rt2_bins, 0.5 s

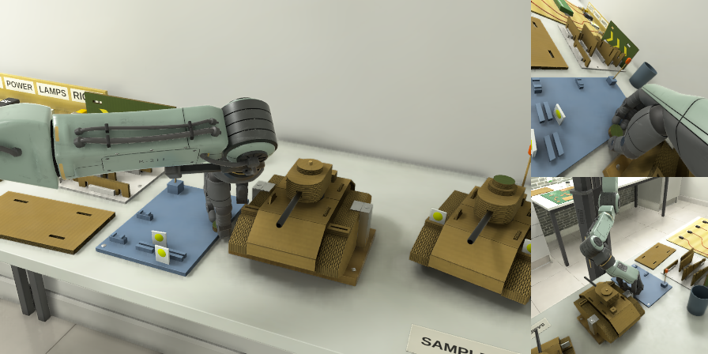R 378 -481 866, 7 1 -100, 98 21 7, 24, tips 20 34 149, 31 77 150, 8 77 150, -13 49 78. Camera -388 -559 1354, 88 1 -47, 2 -100 2

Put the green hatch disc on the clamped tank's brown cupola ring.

0 128 128 144 128 128 128 236 128 128 128 128 128 128 128 128 128 128 128 126
